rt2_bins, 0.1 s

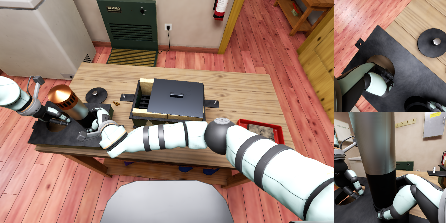R 392 282 88, 10 78 -62, 99 -7 8, 51, tips 9 5 104, 20 69 105, 6 68 105. L 398 365 79, -6 -81 -59, -4 -59 81, 0, tips 13 -46 98, 23 -52 107, 6 -52 109. Base. Camera 119 4 600, 52 -1 -85, -1 -100 0

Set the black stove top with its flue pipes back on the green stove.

0 128 128 128 128 128 128 141 128 128 128 128 128 128 128 128 128 128 128 128 128 128 128 253 128 128 128 128 128 128 128 129 127 128 128 128
